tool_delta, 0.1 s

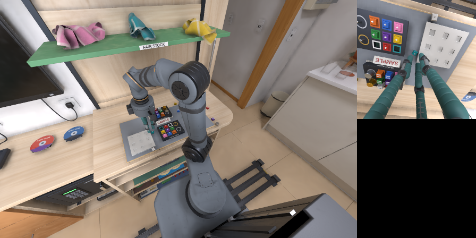R -162 529 414, 0 100 0, -15 0 -99, 22. Base. Head -24 48. Camera 582, 0 74 67, 100 0 0

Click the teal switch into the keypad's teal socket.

R503501502500500506500 B500500500
